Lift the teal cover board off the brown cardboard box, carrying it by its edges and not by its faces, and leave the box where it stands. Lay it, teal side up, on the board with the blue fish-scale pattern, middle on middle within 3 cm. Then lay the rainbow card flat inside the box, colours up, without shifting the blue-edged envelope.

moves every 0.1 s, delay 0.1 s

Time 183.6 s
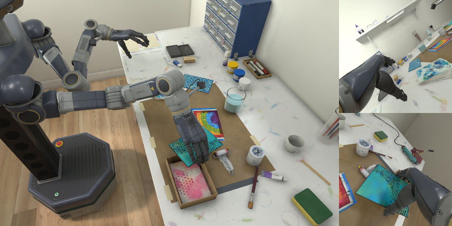C547 R519657362501600497560497420096t515484621i521604625m504603625r487604621l472599605e447651412 L459648495563577490424564511096t515512623i521394624m504394625r487393622l472396602e398654437

R504502553501484500500
R504502552500483500500
R505502552500483500500
R505501552500483500500
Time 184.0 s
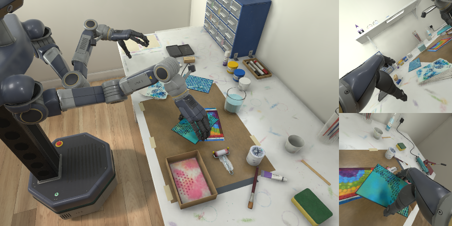C547 R522659385502600497578497438096t515484621i521604625m504603625r487604621l472599605e442653424 L459648495563577490424564511096t515512623i521394624m504394625r487393622l472396602e398654437

R504501552500483500500
R504501552501483500500e490497516
R505501552501483500500e490495515
R505501551500483500500e494499508
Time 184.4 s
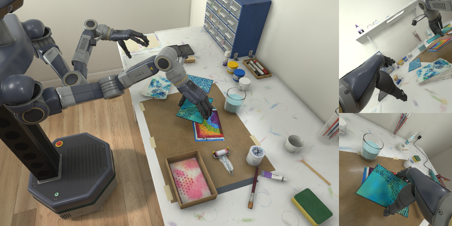C547 R524659409502600498592498461096t515484621i521604625m504603625r487604621l472599605e437653431 L459648495563577490424564511096t515512623i521394624m504394625r487393622l472396602e398654437

R504502551500484500500e498503502
R504502552501484500500e500504498
R505502552501483500500e501499498
R505502551500483499500e502497498
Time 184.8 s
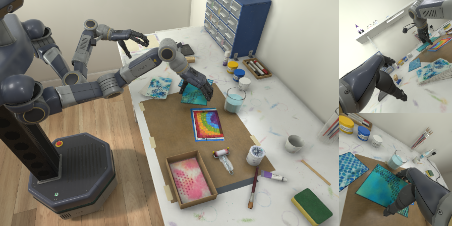C547 R527660432502600499599498485096t515484621i521604625m504603625r487604621l472599605e435653433 L459648495563577490424564511096t515512623i521394624m504394625r487393622l472396602e398654437

R505501551501483499500
R505502551501483500500
R505505550501484500500
R506512546501485499500
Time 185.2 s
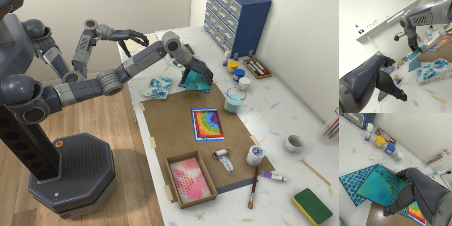C547 R529662455502600499599498512096t515484621i521604625m504603625r487604621l472599605e436649434 L459648495563577490424564511096t515512623i521394624m504394625r487393622l472396602e398654437

R507523535501489499500
R507532522501494499500
R506530510
R504522503
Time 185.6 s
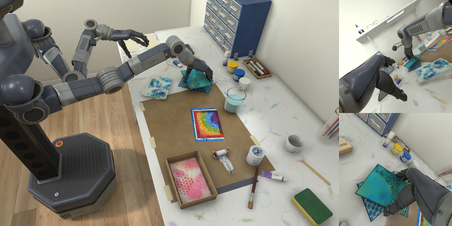C547 R532673469502600500597498526096t515484621i521604625m504603625r487604621l472599605e437645433 L459649495563577490424564511096t515512623i521394624m504394625r487393622l472396602e398654437

R501510500500500500500
R499502499
hold
hold
hold
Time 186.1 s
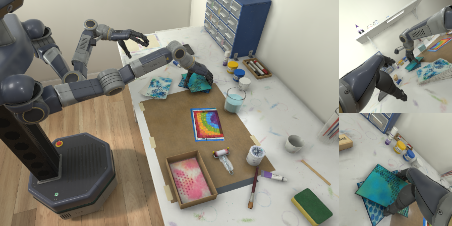C547 R533678469502600500597498526096t515484621i521604625m504603625r487604621l472599605e438647432 L459648495563577490424564511096t515512623i521394624m504394625r487393622l472396602e398654437

hold
R499499498
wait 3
Rt500502500i500499500
Rt499500500i500499500r500500501
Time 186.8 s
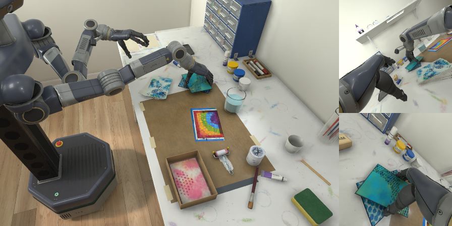C547 R533678469502600500597498526096t515484621i521604625m504603625r487604621l472599605e438647432 L459648495563577490424564511096t515512623i521394624m504394625r487393622l472396602e398654437

Rt500498499i500502499m500502500r500502500l500502499
Rt500497498i500503498m500503499r500503500l500503498
Rt500496498i500505498m500505499r500504499l500505497
Rt500497498i500505497m500508496r500508496l500506497
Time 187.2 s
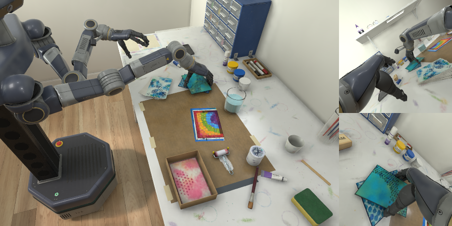C547 R533678469502600500597498526096t515482621i521606624m504605625r487605622l472601604e438647432 L459648495563577490424564511096t515512623i521394624m504394625r487393622l472396602e398654437

Rt500499499i500504498l500506496
Rt501501500i500503499l500505497
Ri500502499
R498497499l500502498
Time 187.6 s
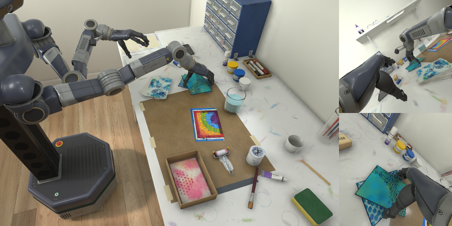C547 R533678469502600500597498526096t515480619i521611621m504613622r487613618l472608600e438647432 L459648495563577490424564511096t515512623i521394624m504394625r487393622l472396602e398654437

R498493499t500501500
R497487500l500501499
R495481499
R493476498l500502498
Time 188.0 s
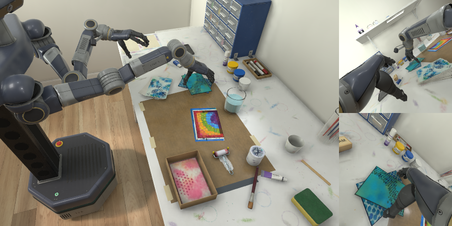C547 R533675469502600500597498526096t515481619i521612620m504613621r487613618l472607600e438646432 L459648495563577490424564511096t515512623i521394624m504394625r487393622l472396602e398654437

R494479498
hold
hold
Rl499502498
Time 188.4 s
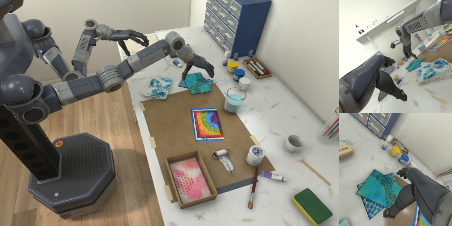C547 R531667468502600500597498526096t515482619i521612620m504613621r487613618l473607601e438643433 L459648495563577490424564511096t515512623i521394624m504394625r487393622l472396602e398654437

hold
Lt500501500i500498500
R498499500 Lt500507497i500492496m500495498r500498499
Rl500502498 Lt498515492i500486492m500487492r500491495l500495497
Lt500520488i500480487m500484489r500488492l499491494
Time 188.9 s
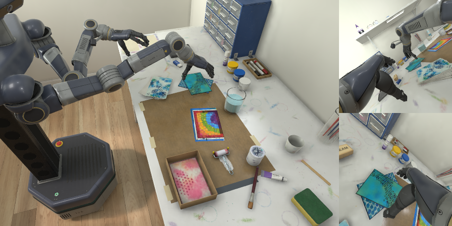C547 R531667468502600500597498526096t515482619i521612620m504613621r487613618l473606601e438643433 L459648495563577490424564511096t515513623i521393624m504393625r487393621l472396602e398654437

Lt499517487i500481485m500485488r500480486l498484486
Rl499503498 Lt501511490i500488490l498484484
Li500494493m500491493
Lr500496496
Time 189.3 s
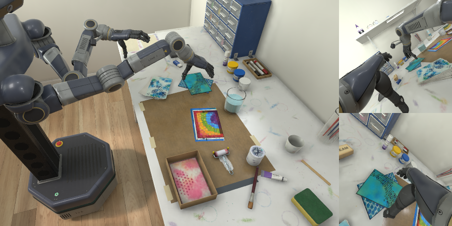C547 R531667468502600500597498526096t515482619i521612620m504613621r487613618l473605602e438643433 L459648495563577490424564511096t514534609i521373610m504375612r487374609l471383592e398654437

Ll499495495
Rt505503502i500502499l500502499 Lt500500499l499497496
Rt531522504i501510495m500506499r500502499 Ll499497497
Rt557554494i503519488m500519496r499509496l497504497
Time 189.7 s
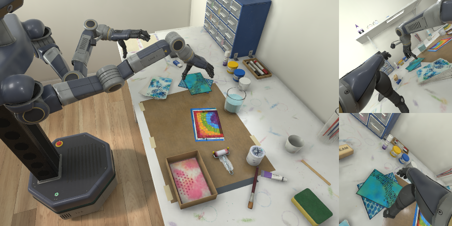C547 R531667468502600500597498526096t516482619i521612620m504613621r487613618l473606601e438643433 L459648495563577490424564511096t515536607i521370607m504369608r487370605l470376585e398654437

Rt556583473i504522485m500530489r497522489l493509492
Rt521595455i505521483m500530485r496521488l490511490
Rt485575459i503513488m500521486r496520485l490513487
Rm500511491r498511490
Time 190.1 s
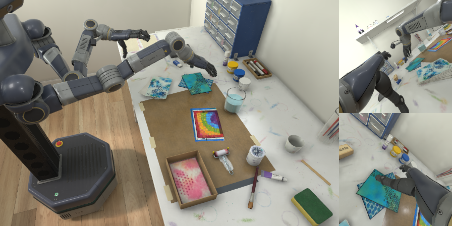C547 R531667468502600500597498526063t582561598i525636605m504642612r485633608l467612597e438643433 L459648495563577490424564511096t515536606i521370607m504369608r487370605l470376585e398654437

Rt484514493i499498502m500503497r499506494l496507492
Rt496496504i493477519m500478516r500493506l498502497
Rt495480512i490444529m500427520r502456522l501480512
Rt485465512i493419522m501399486r505412505l510439512
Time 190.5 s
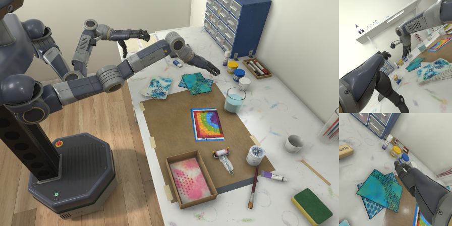C547 R531667468502600500597498526027t558601577i524637604m504648608r482642600l461620589e438643433 L459648495563577490424564511096t515536606i521370607m504369608r487370605l470376585e398654437

Rt472456503i498428507m502418456r507410467l516422482
Rt471462496i501458498m502462453r506442450l513443459
Rt479477495i500487498l509478462
Rt491489496i500497499m501499492l504497483
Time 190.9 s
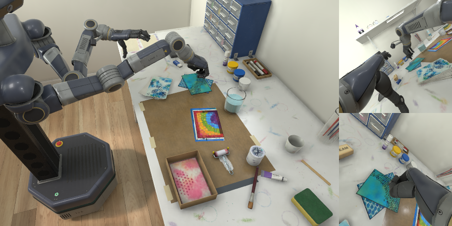C547 R531667468502600500597498526000t533557586i518553626m506545582r489542583l474541579e438643433 L459648495563577490424564511096t515536606i521370607m504369608r487370605l470376585e398654437

Rt495497496i500498500r500499494l501500494
R499496493501499498500t498498498i500496499r500500495 Lt500493507i500508507m500509507r500508507l502508509
R499492480502497496500 Lt500488510i500512510m500512510r500512510l502511511
R499487468503496495500t499499498l500500499 Lm500512510r500512510l502511511
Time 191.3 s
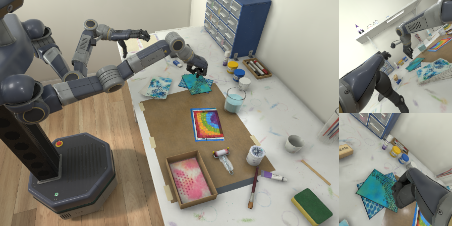C547 R531667467503600500596497526000t522545582i517549625m507544574r490540568l478539561e437645433 L459648495563577490424564511096t515535607i521372608m504371609r487371606l470377586e398654437

R499483458503495493500e496518500 Lt500492506i500512509m500512509r500513509l501511509
R500483452504493492500e499515496 L503500494499500499500t500495504i500512508m500512508r500513508l500511508
R501485450504493491500 L511501484498500499500t500496502i500513507m500513506r500513506l500509506
R504488448504493491500 L519501473498500500500t500496502i500516505m500513503r500513503l500511506
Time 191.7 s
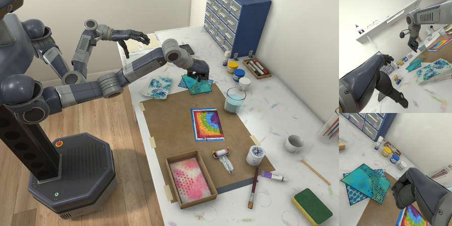C547 R532660450514599507593485534000t521544580i517548625m507544574r490540566l478539560e436654433 L460649494564576490424565511096t515523617i521386620m504387622r487387619l472392600e397655436

R507493448504493491500 L524501465497501500500t500495502i500514502m500513501r500512501e477503482
R510500449505493491500 L527502461496501499500t500492504i500509501m500513500r500512500e477501484
R513507451505493491500 L528502460496500499500t500492504i500511500m500512500r500511500e478502486
R516512453504493491500 L528502460496500499500t500490504i500513500m500512500r500511500l501501501e481502489
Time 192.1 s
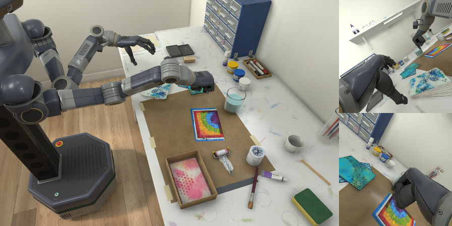C547 R536657427527595516586469542000t521544580i517548625m507544574r490540566l478539560e440658425 L470649479564576485425565509096t515517621i521404625m504403625r487403622l472403606e388656429

R518517455504493491500 L528502460496500499500t500490502i500512500m500512500r500511500l501508503e485500492
R519520458504493491500 L528502460496500499500t500491501i500512500m500512500r500512500l501517503e489499494
R518521461504494492500 L528502459495501499500t500490500i500505500m500510500r500511500l500508502e493499496
R515519466503495493500 L528502460495501499500t500488500i500505500m500505500r500505500l500506500e496497497
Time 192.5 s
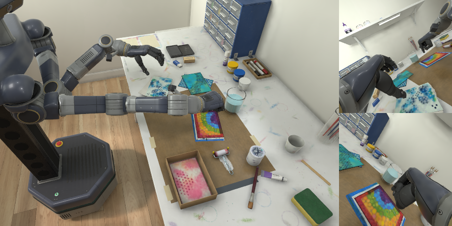C547 R545665407537589525575455548000t521544580i517548625m507544574r490540566l478539560e445660411 L484651461564574480425566505071t515504624i521419625m504418625r487418622l473411609e381656425

R512514474502496494500 L528502461496500499500t500488500i500504500m500503500r500503500l500505500e499494498
R507507484502498496500 L528502461496500499500t500488500l500506500e503494500
R502502494 L528502461496501499500t500488500l500505500e505493501
L528502461495500499500t500496500i500503500m500502500
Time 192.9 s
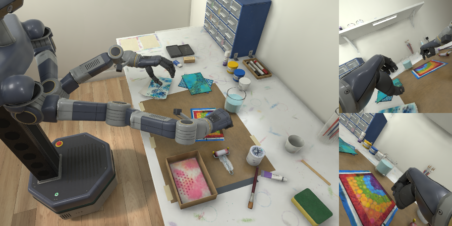C547 R551671395542585531568447551000t521544580i517548625m507544574r490540566l478539560e448660399 L497652442564573474425566502051t515491624i521425625m504424625r487424622l473420609e380654424

L529502462495500499500t501487498i500508498m500505499
L530506463496501499500t500499500i501500500m500500501
L532512466497500499500t501488499i500503500m500502500
L533518472498500499500t500502501i500495501m500497500
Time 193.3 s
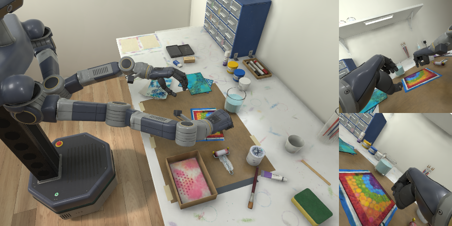C547 R551671395543585531568447550000t521544580i517548625m507544574r490540566l478539560e448660399 L510654424564570469426567498036t515479624i521430624m504428625r487424622l473422609e384650426

L532523479498500499500
L527523486m500498500
L519519492
R498498501 L512512496
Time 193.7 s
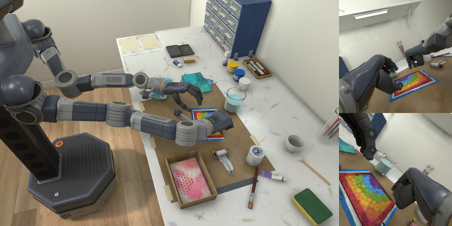C547 R551672395543585531568447550000t521544580i517548625m507544574r490540566l478539560e448660399 L524664413564569467426567497040t515481624i521426625m504425625r487424622l473422609e395650433

L505505500
hold
hold
hold
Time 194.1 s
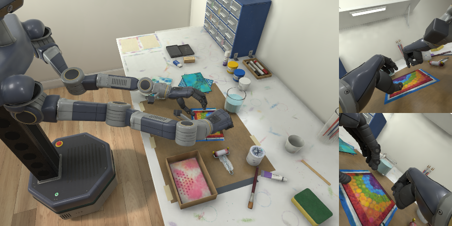C547 R551671395543585531568447550000t521544580i517548625m507544574r490540566l478539560e448660399 L528667412564569467426567496041t515481624i521426625m504425625r487424622l473422609e399649436

L499500501
hold
R499499501
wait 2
R498502501 L497504502
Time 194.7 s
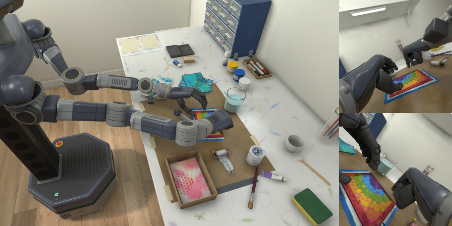C547 R551672395543585531568447550000t521544580i517548625m507544574r490540566l478539560e448660399 L528667412564569467426567496041t515481624i521426625m504425625r487424622l473422609e399649436

R498505502 L497509502
R498508502 L497511501
R498509501 L497510501
R498507501 L498508501
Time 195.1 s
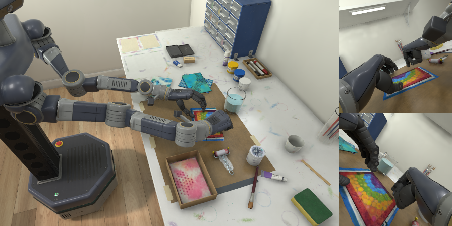C547 R551674396543585531568447550000t521544580i517548625m507544574r490540566l478539560e448661400 L528671412564569467426567496041t515481624i521425625m504425625r487424622l473422609e398653437

R498505501 L498506501
R499505501 L498504501
R499504500 L499505501t499501500
R499503500 L499505501
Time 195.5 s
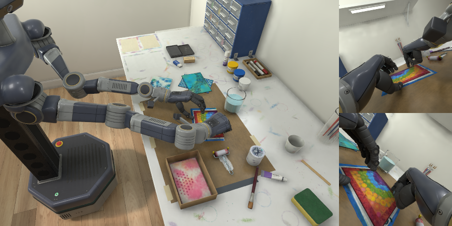C547 R551677396543585531568447550000t521544580i517548625m507544574r490540566l478539560e447663400 L527673412565569467426567496039t516479624i521425625m504425625r487424622l473422609e398656437

Lt498504500
R501501501
R502500501 Lt498507501
R504500500 Lt497508501
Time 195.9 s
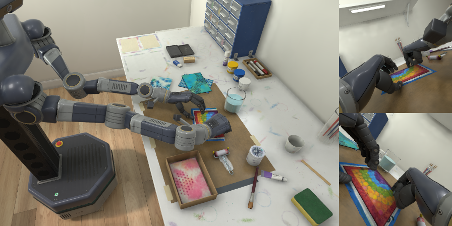C547 R551678396543585531568447550000t521544580i517548625m507544574r490540566l478539560e447663399 L527674412565569467426567496037t516477624i521425625m504425625r487424622l473422609e398657438

R505501500 Lt497509501
R504501500
R502501501 Lt497510501
R501501501 Lt497511501
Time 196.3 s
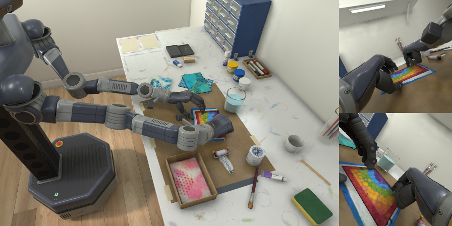C547 R553678396543585532568447550000t521544580i517548625m507544574r490540566l478539560e448661397 L527674412565569467426568496037t516477624i521425625m504425625r487424622l473422609e398656438

Lt496512501
Lt496512501
Lt496513501
Lt496513501
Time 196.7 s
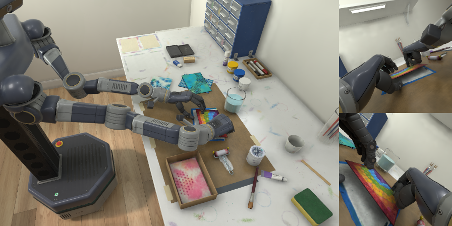C547 R554678396543585531568447550000t521544580i517548625m507544574r490540566l478539560e448661397 L527674412565569467426568496038t516478624i521425625m504425625r487424622l473422609e398656438

Lt496513501
L499503500t497507500r500502500l500502500
Ri500499500 L499496500t499498500i500502500m500501500
Ri500498499 L499489500t500490498i500505499m500503499
L499489501t502483496i500508498m500504499
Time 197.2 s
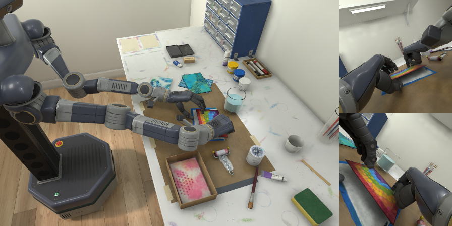C547 R554679396543585531568447550000t521544580i517549625m507544574r490540566l478539560e448661397 L527673412564569467426567496041t515481624i521426625m504425625r487426622l473424609e398655437

L499494501t500501500i500499500m500501500
Li500497501
Lm500499501
hold
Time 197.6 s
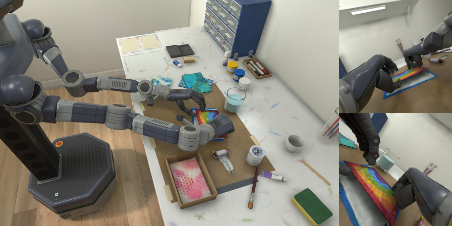C547 R554678396543585531568447550000t521544580i517547624m507544574r490540566l478539560e448661397 L527670412564569467426567496032t515475624i521428625m504428625r487426622l473424609e398653437

hold
hold
L501501500
L505503498499499499500
L508504498499498499500
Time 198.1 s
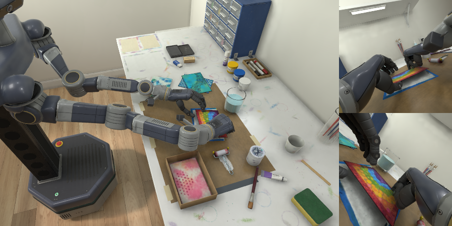C547 R554678396543585531568447550000t521544580i517546624m507544574r490540566l478539560e448661397 L528671412564569467426567496037t515479624i521427625m504427625r487426622l473424609e399653437

Ri500501500 L509501496499498498500
L508499496499498498500
L506498498499498498500
L503497499
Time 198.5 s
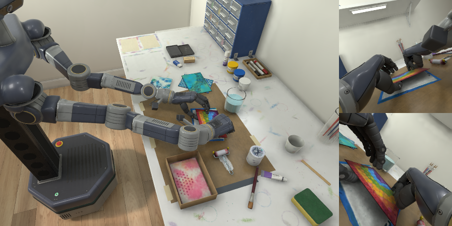C547 R554678396543585531568447550000t521544580i517546624m507544574r490540566l478539560e448661397 L532672410567567468428569493037t515479624i521427625m504427625r487426622l473424609e404646441

Ri499502500
hold
hold
hold
Ri499502501
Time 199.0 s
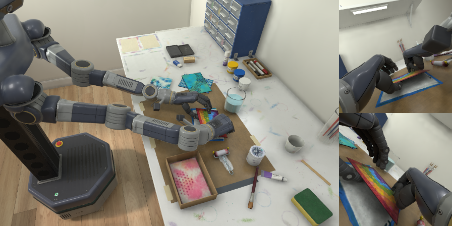C547 R554678396543585531568447550000t521544580i517547624m507544574r490540566l478539560e448661397 L534671409568566468429570492037t515479624i521427625m504427625r487426622l473424609e406644444

hold
Ri499504501 L497500502
hold
hold
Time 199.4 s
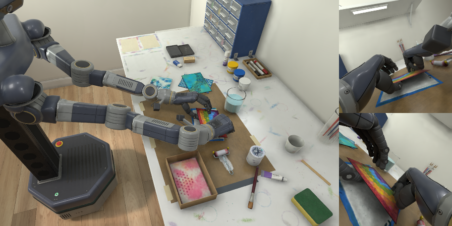C547 R554678396543585531568447550000t521544580i517548625m507544574r490540566l478539560e448661397 L534671409568566468429570492037t515479624i521427625m504427625r487426622l473424609e406645443

Ri499504501
hold
L498498502500500499500t500495500i500505500m500505500r500506500l500505500
L498497501
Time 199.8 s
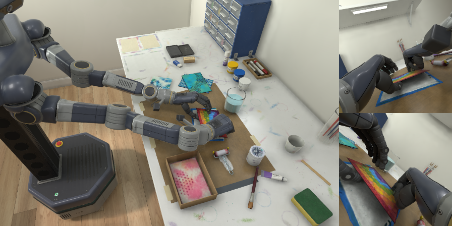C547 R554679396543585531568447550000t521544580i517549625m507544574r490540566l478539560e448661397 L533671409568566468429570492037t515479624i521427625m504427625r487426622l473424609e406645443

R499498501 L498497501500500498500i500505500m500505500r500506500l500505500
R501494501 L499496501t500496500i500505500m500505500r500506500l500505500
R501488501 L499496501500500498500t500496500i500505500m500505500r500506500l500505500
R500483501i500501500 L499494501500500497500i500505500m500505500r500506500l500505500
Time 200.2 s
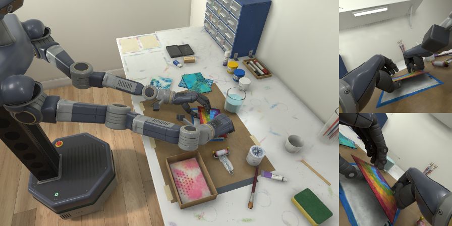C547 R554678396543585531568447550000t521544580i517549625m507544574r490540566l478539560e448660397 L534671409569565469430571492026t515474624i521433625m504433625r487433622l472430609e405646443

R498478499i500499500 L498495502500500497500t500496500i500505500m500505500r500506500l500505500
R494473497i500501500 L498495502500500497500t500496500i500505500m500505500r500506500l500505500
R488471490i500501500 L498496501t500496500i500505500m500505500r500506500l500505500
R481471481 L499496501500500498500t500496500i500505500m500505500r500506500l500505500
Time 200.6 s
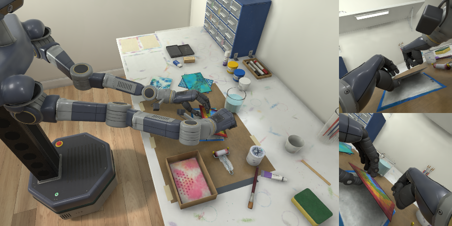C547 R554669395543585531568447550000t521544580i517547624m507544574r490540566l478539560e449657397 L534668410572562469433574492015t515469624i521439626m504439625r487441622l472437609e405649443

R477472473 L499495501500500497500t500496500i500505500m500505500r500506500l500505500
R476473471e503491492 L498496501t500496500i500506500m500505500l500505500
R476474471 L498496501500500498500t500496500i500506500m500506500l500505500
R475474472 Lt500495500l500504500
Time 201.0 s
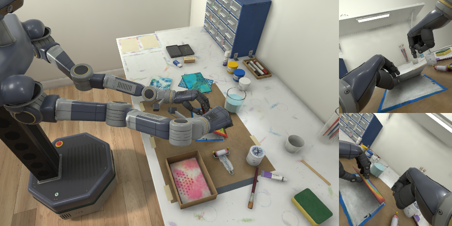C547 R545657384543585531568447550000t521544580i517548624m507544574r490540566l478539560e450655395 L535667409574560469435576493004t515464624i521445626m504446626r487448622l472443609e405650443

R476475472 L498498502t500495500
R477475473 Lt500499499i500503499r500503500l501504500
R480478477 L497496502500500499500t501495498i500505498m500502499r500504500l501505500
R484483483 L494490502500500497500
